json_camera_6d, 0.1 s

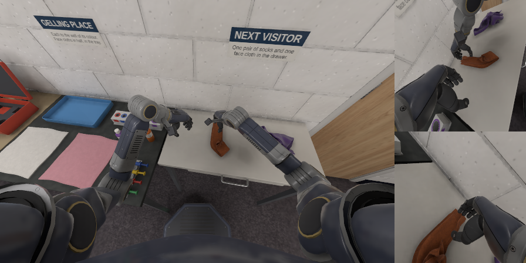R 113 -30 737, -1 54 84, -17 -83 54, 50, tips 15 15 124, 21 79 125, 4 80 125, -13 80 121, -28 81 109. L -66 -3 608, 0 58 82, -75 54 -38, 45, tips 15 -17 124, 21 -77 125, 4 -77 125, -13 -77 122, -28 -80 109. Base. Head 0 55. Camera 1459, 0 -57 -82
{"right": {"position": [0.113, -0.030, 0.737], "rotation": [-0.985, 0.141, -0.101, -0.173, -0.827, 0.535], "gripper": 0.050, "thumb": [0.015, 0.015, 0.124], "index": [0.021, 0.079, 0.125], "middle": [0.004, 0.080, 0.125], "ring": [-0.013, 0.080, 0.121], "little": [-0.028, 0.081, 0.109]}, "left": {"position": [-0.066, -0.003, 0.608], "rotation": [0.656, 0.617, -0.435, -0.755, 0.536, -0.378], "gripper": 0.045, "thumb": [0.015, -0.017, 0.124], "index": [0.021, -0.077, 0.125], "middle": [0.004, -0.077, 0.125], "ring": [-0.013, -0.077, 0.122], "little": [-0.028, -0.080, 0.109]}, "base": [0.000, 0.000, 0.000], "head": [0.001, 0.961]}

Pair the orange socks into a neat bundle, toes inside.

{"right": {"position": [0.120, -0.051, 0.754], "rotation": [-0.999, -0.027, 0.020, 0.033, -0.838, 0.545], "gripper": 0.050, "thumb": [0.015, 0.015, 0.124], "index": [0.021, 0.079, 0.125], "middle": [0.004, 0.079, 0.125], "ring": [-0.012, 0.079, 0.122], "little": [-0.028, 0.081, 0.109]}, "left": {"position": [-0.066, -0.002, 0.608], "rotation": [0.656, 0.617, -0.435, -0.755, 0.536, -0.377], "gripper": 0.045, "thumb": [0.015, -0.017, 0.124], "index": [0.021, -0.077, 0.125], "middle": [0.004, -0.077, 0.125], "ring": [-0.013, -0.078, 0.122], "little": [-0.028, -0.080, 0.109]}, "base": [0.000, 0.000, 0.000], "head": [0.001, 0.960]}
